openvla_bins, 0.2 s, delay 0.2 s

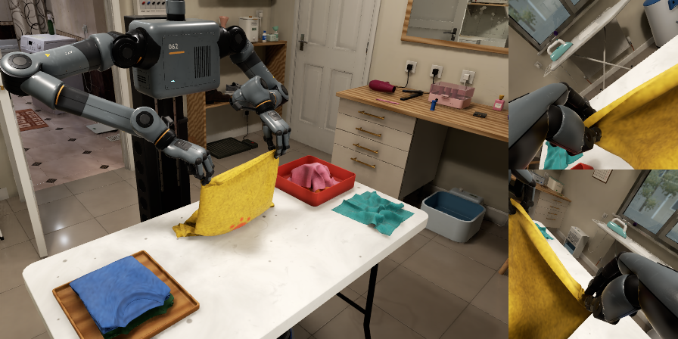R -143 26 1080, 23 84 49, 92 -2 -40, 0, tips 18 44 121, 24 58 124, 6 53 123, -14 43 56. L 68 -55 1263, 2 92 38, -69 -26 68, 0, tips 18 -44 121, 25 -59 125, 6 -54 123, -14 -43 56. Base. Camera 735, 4 -90 -43

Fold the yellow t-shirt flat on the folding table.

131 133 127 128 127 130 0 128 128 128 128 128 128 128 128 128 128 128 128 131 133 127 129 128 129 0 128 128 128 128 128 128 128 128 128 128 128 128 128 128 128
